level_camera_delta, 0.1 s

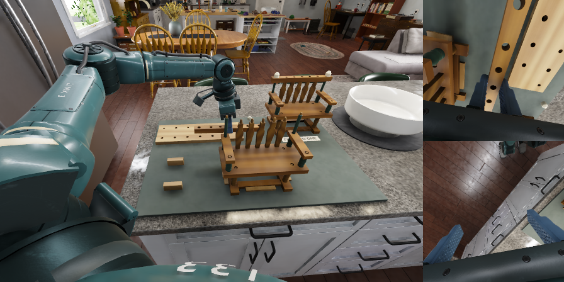R 450 93 -30, 0 100 0, -81 0 59, 110. L 61 378 509, 17 99 1, -5 0 100, 20. Base. Head 36 41. Camera 500, 0 65 76, 100 0 0

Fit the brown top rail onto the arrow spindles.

R500500500 L508445493500500500480 B500500500
